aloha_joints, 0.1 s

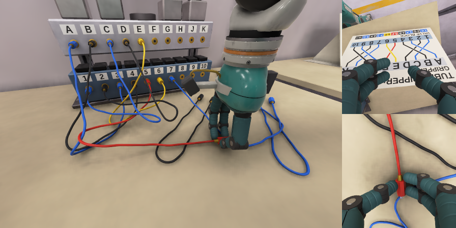R joints 100 64 -108 132 81 -63 108, 316 -187 16, -1 -4 -100, 94 -34 0, 8, tips 0 -10 142, 12 14 145, -12 16 145. L joints 88 117 -46 109 122 -115 -83, 264 454 362, -1 1 -100, 30 95 1, 27, tips 0 22 146, 12 -21 147, -12 -21 147. Torso joints 479. Base. Head -20 35. Camera 191 -30 200, 77 -28 -58, -34 -94 0
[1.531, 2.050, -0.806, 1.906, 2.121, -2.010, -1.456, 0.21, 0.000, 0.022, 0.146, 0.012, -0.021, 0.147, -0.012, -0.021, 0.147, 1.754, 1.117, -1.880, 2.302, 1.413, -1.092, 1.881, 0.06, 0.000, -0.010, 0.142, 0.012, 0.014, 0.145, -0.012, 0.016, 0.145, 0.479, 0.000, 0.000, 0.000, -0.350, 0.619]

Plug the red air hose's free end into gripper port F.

[1.532, 2.051, -0.804, 1.906, 2.122, -2.011, -1.455, 0.21, 0.000, 0.022, 0.146, 0.012, -0.021, 0.146, -0.012, -0.022, 0.146, 1.744, 1.117, -1.883, 2.302, 1.414, -1.083, 1.878, 0.00, 0.000, 0.000, 0.137, 0.012, 0.003, 0.142, -0.012, 0.005, 0.141, 0.479, 0.000, 0.000, 0.000, -0.351, 0.619]
